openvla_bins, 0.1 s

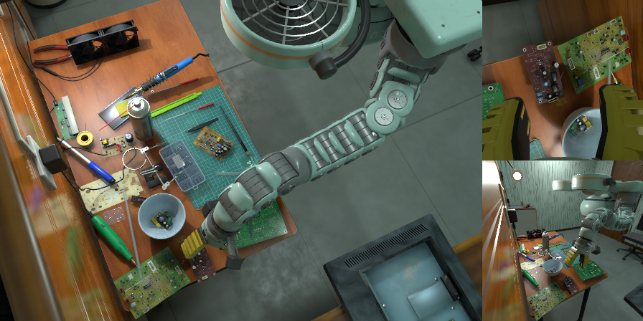R -77 187 1024, -39 57 73, -82 14 -55, 58. Camera 1167, 9 -36 -93

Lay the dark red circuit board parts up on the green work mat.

128 130 133 128 128 128 166
